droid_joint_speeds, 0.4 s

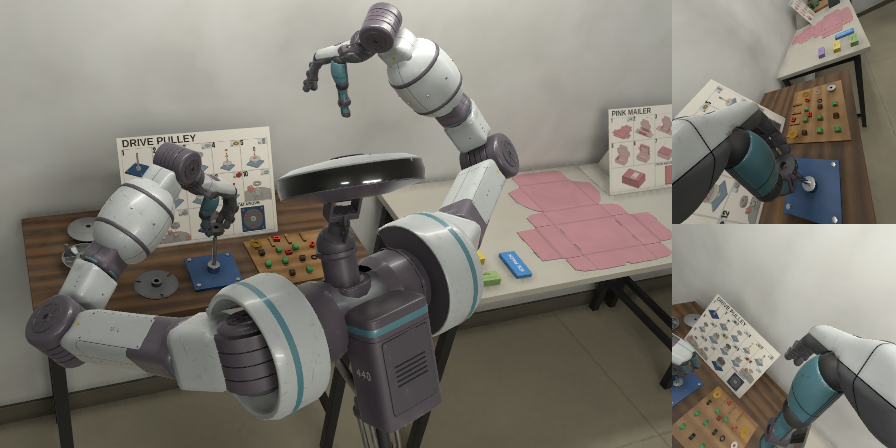R joints 112 65 -39 116 -101 107 -139, 618 -360 486, 0 0 -100, 100 0 0, 119, tips 21 -14 152, 30 130 154, 6 130 155. L joints 88 24 -54 106 72 -81 -7, 666 -94 161, -2 0 -100, -26 97 0, 33, tips 22 -30 153, 31 -83 155, 6 -84 154. Torso joints 421. Camera -622 759 1326, 58 -57 -59, -62 -77 13

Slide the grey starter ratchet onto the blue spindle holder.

[0.00, 0.00, 0.00, 0.00, 0.00, 0.00, 0.00, 0.00, 0.000, 0.000, 0.000, 0.000, 0.000, 0.000, 0.000, 0.000, 0.000, -0.07, 0.01, -0.03, -0.01, -0.06, 0.06, -0.04, 0.85, 0.000, 0.000, 0.000, 0.000, 0.000, 0.000, 0.000, 0.000, 0.000, 0.000]
